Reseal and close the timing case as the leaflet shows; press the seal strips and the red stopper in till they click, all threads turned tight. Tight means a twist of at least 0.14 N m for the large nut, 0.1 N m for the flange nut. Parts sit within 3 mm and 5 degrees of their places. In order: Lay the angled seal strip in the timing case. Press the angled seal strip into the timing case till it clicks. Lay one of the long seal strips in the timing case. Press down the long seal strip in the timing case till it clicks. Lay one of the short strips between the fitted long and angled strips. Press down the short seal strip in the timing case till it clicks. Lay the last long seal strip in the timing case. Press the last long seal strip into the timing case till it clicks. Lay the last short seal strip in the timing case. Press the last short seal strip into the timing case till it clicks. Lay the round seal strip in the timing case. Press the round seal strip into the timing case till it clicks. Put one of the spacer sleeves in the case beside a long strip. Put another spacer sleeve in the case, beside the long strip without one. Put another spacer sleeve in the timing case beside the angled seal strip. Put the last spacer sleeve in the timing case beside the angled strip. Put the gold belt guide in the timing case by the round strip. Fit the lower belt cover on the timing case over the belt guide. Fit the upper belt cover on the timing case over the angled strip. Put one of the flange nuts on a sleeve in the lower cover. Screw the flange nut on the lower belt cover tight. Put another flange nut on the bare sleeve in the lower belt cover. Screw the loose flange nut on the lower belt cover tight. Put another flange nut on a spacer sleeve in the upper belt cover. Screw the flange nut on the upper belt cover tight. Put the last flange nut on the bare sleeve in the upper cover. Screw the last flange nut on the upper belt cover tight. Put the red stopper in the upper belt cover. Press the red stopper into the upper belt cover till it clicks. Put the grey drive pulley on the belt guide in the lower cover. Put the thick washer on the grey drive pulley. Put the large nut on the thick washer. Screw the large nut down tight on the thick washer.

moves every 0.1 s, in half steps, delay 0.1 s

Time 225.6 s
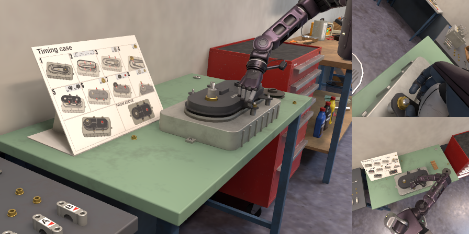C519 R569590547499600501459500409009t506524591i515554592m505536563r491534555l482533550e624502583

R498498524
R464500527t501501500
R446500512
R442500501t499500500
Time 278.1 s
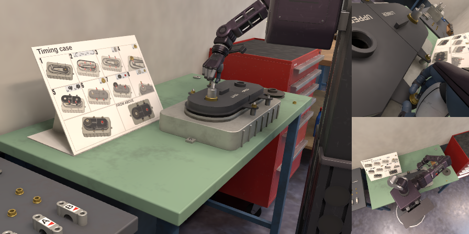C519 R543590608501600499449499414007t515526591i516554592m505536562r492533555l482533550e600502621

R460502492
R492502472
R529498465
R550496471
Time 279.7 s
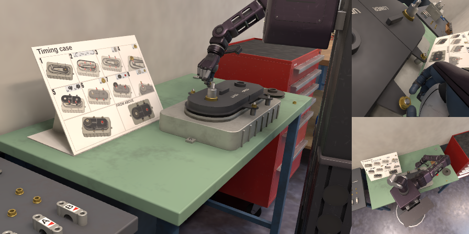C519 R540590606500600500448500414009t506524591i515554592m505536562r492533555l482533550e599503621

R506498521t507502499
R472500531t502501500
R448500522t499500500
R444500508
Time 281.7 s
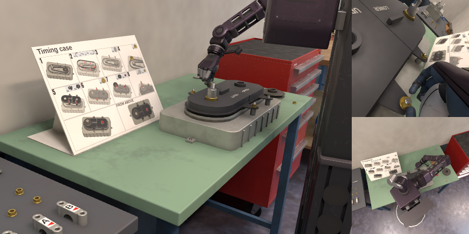C519 R541590606500600500448500414010t507523592i515554592m505536562r492533555l482533550e599503621

R505498522
R469500531t501501500
R448502522t499500500
R441500511
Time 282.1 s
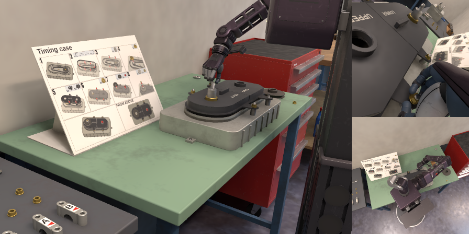C519 R543590608501600498449499414007t515526591i516554591m505536562r492533555l482533550e600502621

R452502507
hold
hold
hold
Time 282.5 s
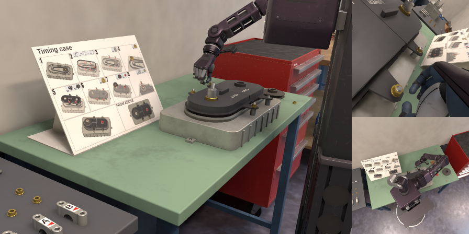C519 R535590610500600499448500414007t515525591i515554592m505536562r492533555l482533550e596506622

hold
hold
hold
R497500500
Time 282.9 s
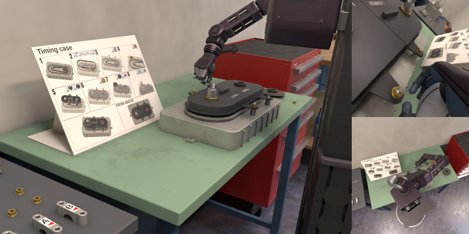C519 R536590610500600500448500414007t515525591i515554592m505536562r492533555l482533550e596506622

hold
R497500497
hold
hold
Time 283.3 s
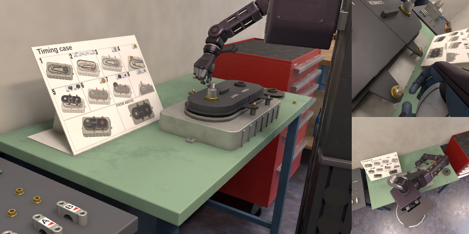C519 R535590610500600500448500414007t515525591i515554592m505536562r492533555l482533550e596506622

hold
R507498482
R517498467
R536498463
R549498476
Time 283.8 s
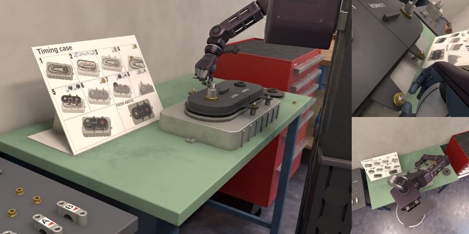C519 R537590607500600500448500414008t513524591i515554592m505536562r492533555l482533550e597505621

R552500494500500500500
R543500507t510502500
R505500522t507502499
R470500530t501501500
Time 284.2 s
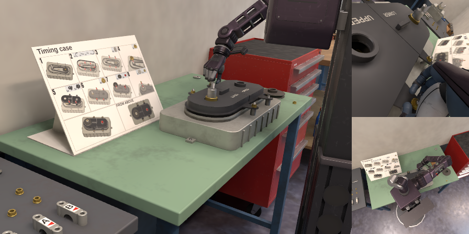C519 R545590607499600500448500414007t515525591i515554592m505536562r492533555l482533550e602501621

R446500521t499500500
R442500507
R466502487
R497502469i500499499
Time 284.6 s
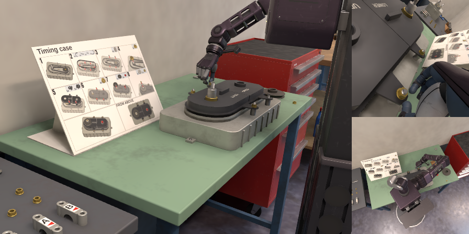C519 R537590609499600500448500414007t515526591i515554592m505536562r492533555l482533550e598505621

R534498466
R550498474
R553500492
R542500506t510502499
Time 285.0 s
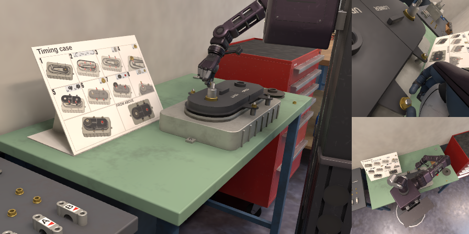C519 R541590606499600500448500414010t508523592i515553591m505536562r492533555l482533550e600503621

R504498524
R470498530t501501499
R448500519t499500500
R444498508
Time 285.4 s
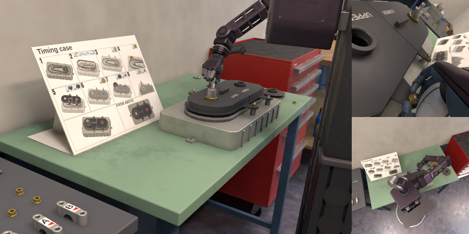C519 R542590608500600499449499414008t515526590i515556592m505536562r492533555l482533550e600503621

R466502487
R497502469
R532498464
R550498474
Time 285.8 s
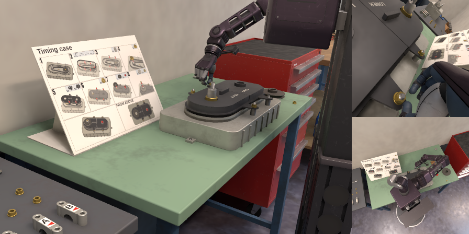C519 R537590607499600500448500415008t513525591i515554591m505536562r492533555l482533550e597505621

R553500492t505501500
R543500507
R505498522t509502498
R470498530t502501499
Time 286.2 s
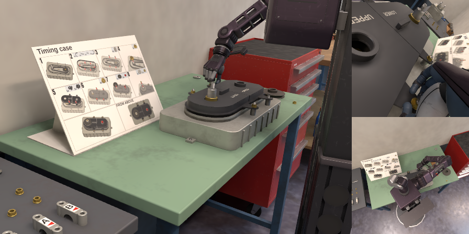C519 R545590607499600500448500414008t515525591i515554591m505536562r492533555l482533550e602501621

R448500519t499500500
R444500508
R467502486i500496499
R498500467i500499500
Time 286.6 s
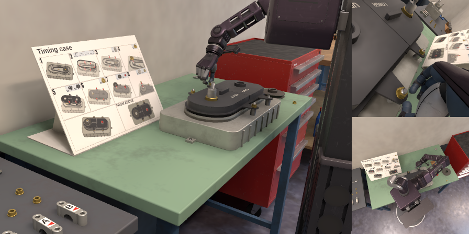C519 R536590610499600500448500414007t515526590i515554591m505536562r492533555l482533550e598505621

R534498463
R550498474
R553500492
R540502508t510502499
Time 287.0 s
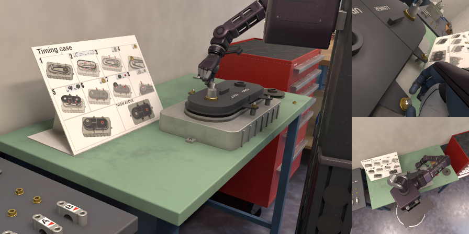C519 R541590606499600501448500415009t508524591i515553592m505536562r492533555l482533550e600503621

R504500524
R470500530t501501500
R448500519t499500500
R444498508
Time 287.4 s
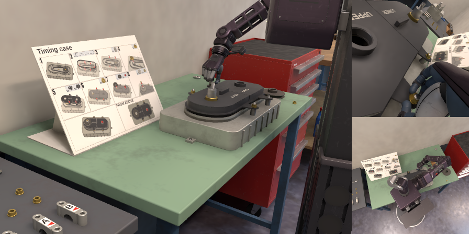C519 R542590608500600499449499414008t516526590i515555592m505536562r492533555l482533550e600503621

R466502487
R497500469
R532498464
R550498474
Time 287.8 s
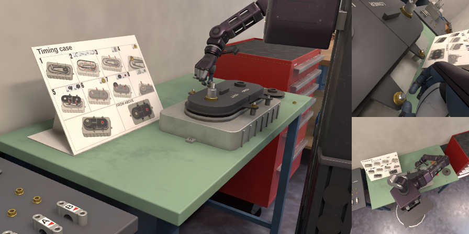C519 R537590607499600500448500415008t514525590i515554592m505536562r492533555l482533550e597506621

R550500493
R542500506t509501500
R505498522t506501500
R470500530t501501500
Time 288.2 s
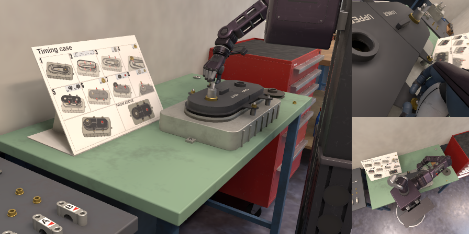C519 R545590607499600500448500414007t515525590i515554592m505536562r492533555l482533550e602502621

R448502519t499500500
R444500508
R465502489
R496500471
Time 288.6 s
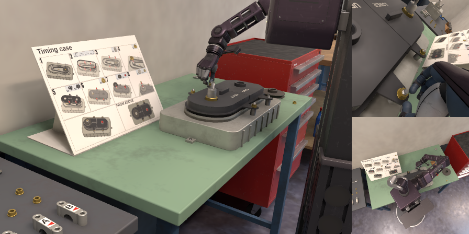C519 R537591609499600500448500414007t515526591i515554592m505536562r492533555l482533550e598505621

R532498464
R550496474
R553500492
R542500506t511502499
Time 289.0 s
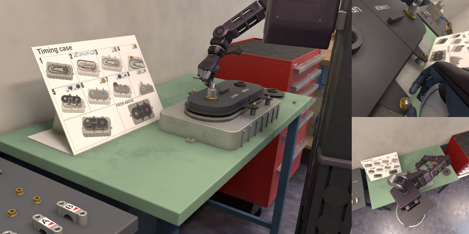C519 R540590606499600501448500415009t506524591i515554592m505536562r492533555l482533550e600504621

R504498524t507502499
R469498528t502501500
R448500519t499500500
R444500511
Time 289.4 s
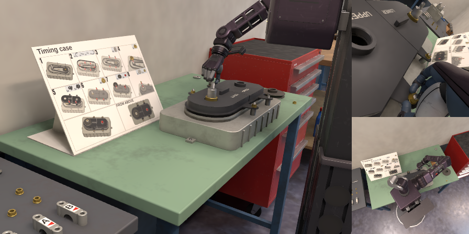C519 R542590609499600500449499414008t516526591i515556592m505536562r492533555l482533550e600503621

R462502502i500497499
hold
hold
hold
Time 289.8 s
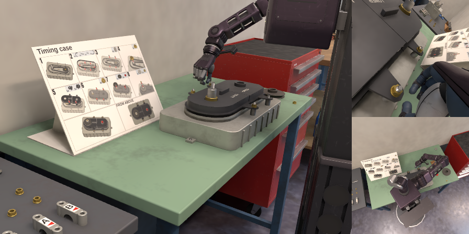C519 R535591610500600500448500414007t515526590i515553592m505536562r492533555l482533550e597507621

hold
R507500482
R517500467501500498500
R536498463
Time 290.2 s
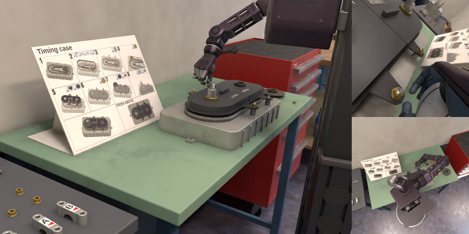C519 R536591608499600500448500414007t515525590i515553592m505536562r492533555l482533550e597506621

R550498474
R550500493
R539500506t509503499
R501498524
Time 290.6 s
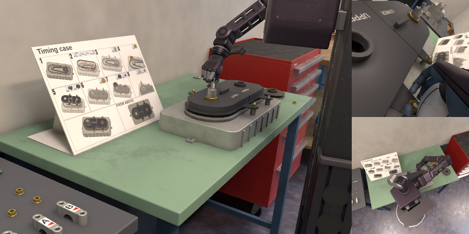C519 R544591606500600501448501414008t513525591i515553592m505536562r492533555l482533550e601502621

R469500531t501501500
R449500520t499500500
R444498508
R457500493502502501500
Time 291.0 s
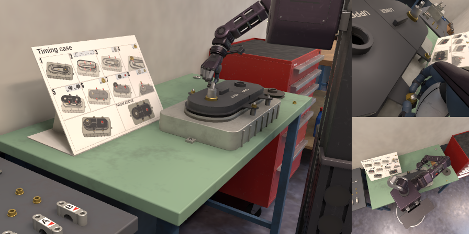C519 R540590609500600501448500414007t515526590i515555592m505536562r492533555l482533550e600504621

R493504471
R531498466
R552496475
R553498492t504500500
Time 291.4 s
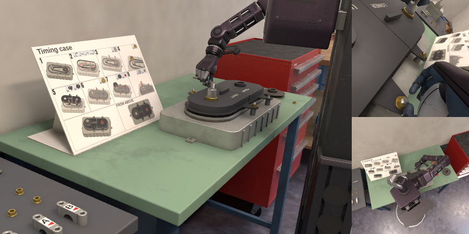C519 R538590606499600501448500415007t509525590i515553592m505536562r492533555l482533550e598505621

R545500509
R519500521t513500501
R480498527t507501500
R450500516t502500500
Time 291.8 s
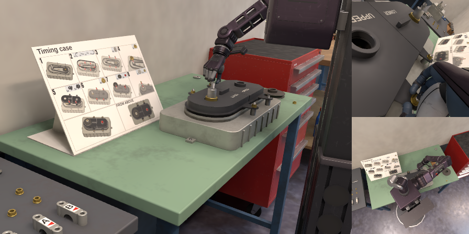C519 R544590608500600500448500414007t515525591i515553591m505536562r492533555l482533550e601502621

R441500508t499500500
R443498509i499502502
R449498515i498504503
hold
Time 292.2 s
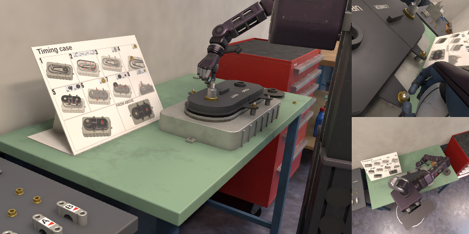C519 R537590609499600501448500414007t515526591i515553592m505536562r492533555l482533550e598506621

Ri499500500
Ri500500499
hold
hold
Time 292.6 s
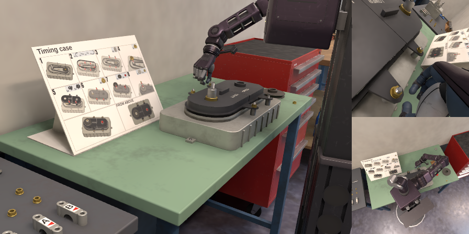C519 R536590609500600500448500414007t514525591i515553592m505536562r492533555l482533550e597507621

R500500497
R504498495
hold
hold
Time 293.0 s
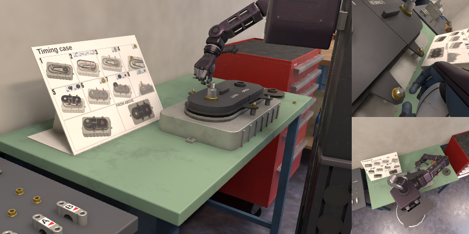C519 R536590609500600500448500414007t514525591i515554592m505536562r492533555l482533550e597507621

hold
hold
hold
hold
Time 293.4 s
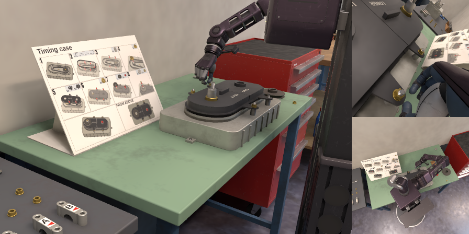C519 R536590609500600500448500414007t514525591i515554592m505536562r492533555l482533550e597506621

hold
Re508514496
hold
Re512520495
Re509520495
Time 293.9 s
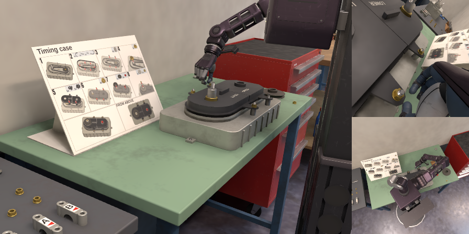C519 R537590609500600500448500414007t514525591i515554592m505536562r492533555l482533550e598508621

Re514524493
Re515526492
Re516528490
Re516538487
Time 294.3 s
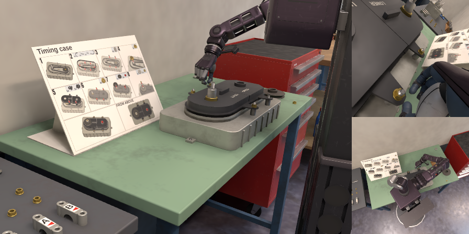C519 R536590609500600500448500414007t514525591i515554592m505536562r492533555l482533550e601512620

Re517546483
Re518554478
Re517562473
Re514570467
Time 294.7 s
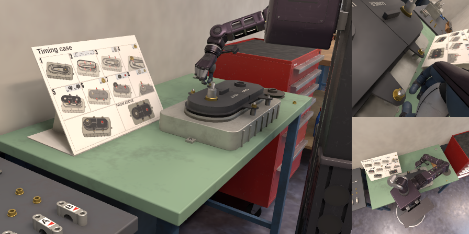C519 R536590609500600500448500414007t514525591i515554592m505536562r492533555l482533550e604519617

Re511568465
hold
hold
hold
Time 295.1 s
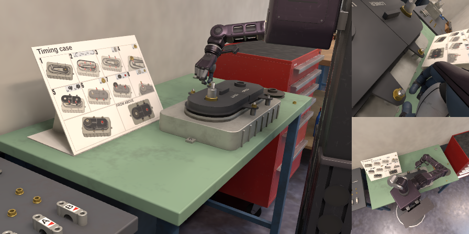C519 R537590609500600500448500414007t514525591i515554592m505536562r492533555l482533550e607531611

R507500495500490500500t500498500i500502500
R518500491500480500500e500478513
R522500489500476500500t500498500e500472516
R519500493500482500500e498474514
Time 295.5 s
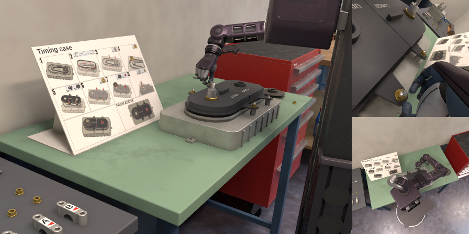C519 R538590608500600500453500412009t514524591i515555592m505536562r492533555l482533550e607530612

R511500496500490500500e498488506
Re499494502
R500500497500498500500
hold
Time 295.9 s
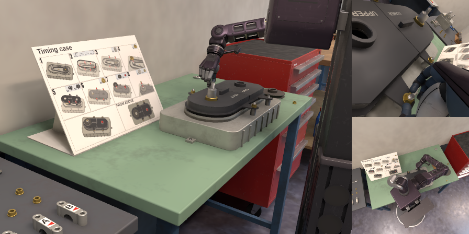C519 R540590608500600500461500408010t514523591i515556592m505536562r492533555l482533550e607526613

hold
Rt500505500i500495500
R500502497e498492506
Ri500495500
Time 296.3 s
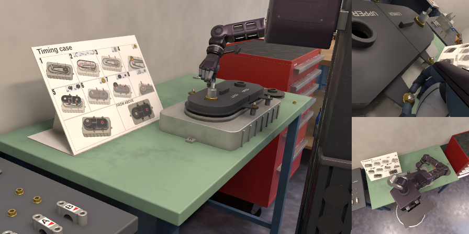C519 R540591608500600500461500408007t514526591i515553592m505536562r492533555l482533550e607526613

Ri500499500
Rt501501498i501496498
Rm500500499r500500499l501500499
Rt501502498i501495498m500500498
Rt500503499m500500498r500501498l500500498
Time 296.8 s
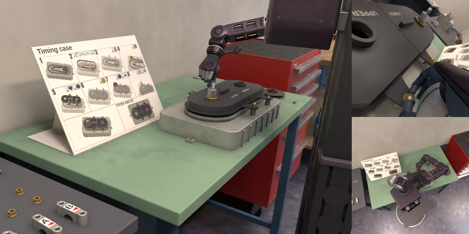C519 R540591607500600500461500408003t515528589i515550591m506536561r492533554l482533549e606525614

Rt500504499i501495498m500500498
Rt500505499i501494498m500500498r500501498
Rt500505498i501493497
Rt501506498i501492497l501500499
Rt500507497i501491496m500500499r500500499
Rt501508497
Rt501509496i502490495
hold
Rt501510495i502489494m500500499r500500499l500500499
hold
R498500499500502500500t502511494i503487493
R498500499500512500500
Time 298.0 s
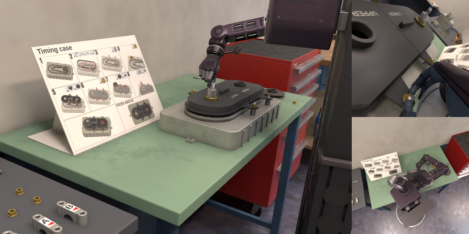C519 R540591607500600500461500408003t514528590i515550591m506536557r492534551l482533546e606525614

R500500500500524500500t502513494
R500500500500530500500t502513493i503486492m500501499r500501499
R499500502500532500500
R499500502500532500500t503514492i503485490l500501499
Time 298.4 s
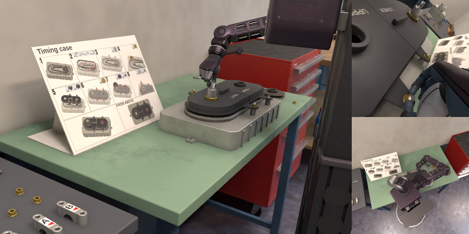C519 R541591607500600500449500414003t513528590i515550592m506537557r492535550l482533546e609524614

R499500502500534500500
R499500502500534500500t504516491i503483489m500500499
R499500502501532498500
R499500502501526498500
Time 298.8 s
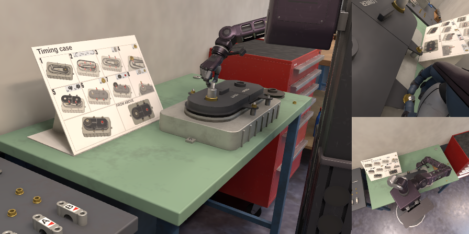C519 R541591607500600500432500427003t512528590i516550592m506537556r492535550l482534545e613522613

R497500503500518500500t506518490i503482488r500500499l500500499
R497500503500514500500t507518489i503481487m500500499
R497502503500512500500
R497502503500512500500t508519488i504480486
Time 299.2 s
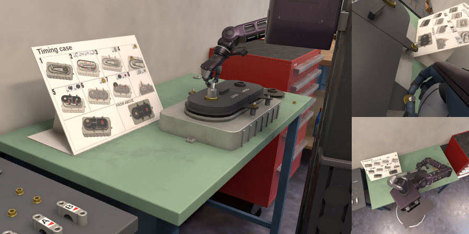C519 R541591607500600500424500435003t510528590i516550592m506537555r492535549l482534544e616521612

R498500499500496500500
Rt509521487i504479485r499500499
hold
Rt509522485i505479483m500500499r500501499l500500499
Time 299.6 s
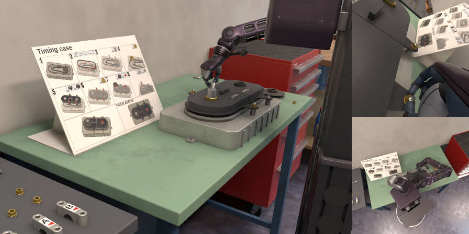C519 R541591607500600499425500434003t511528590i516550592m506537555r491535549l482534544e616521612

hold
Rt505513493i502486492
R499502502t500501500i500498500m500500501r500499500l500500501
Rt499498500i499502500
Rt499496500i499504500
R498492499t501493500i499507500m500500502r500500502l500500501
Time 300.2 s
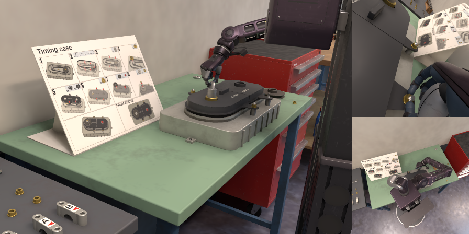C519 R541591607500600499425500434004t510528591i516550592m506537555r492535548l481534544e616521612

R498476499t503495500i499507500m500499504l501499502
R502458501500502500500t503498500i499503499m500500505r500499505
R510448513500506500500m500500505l500500501
R516454521500508500500i500499500r500499504l500500501
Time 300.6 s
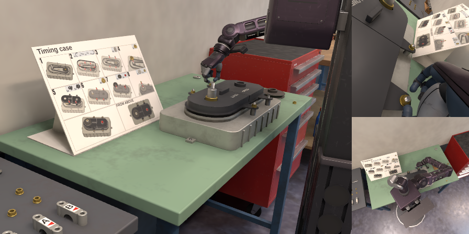C519 R541587608500600500425500434013t513522590i515557592m506537558r492535551l482533546e617519613

R518468523500506500500t501500500r500500502l500500501
R514486517500504500500m500500501r500500502l500500501
Rl500500501
Rl500500501
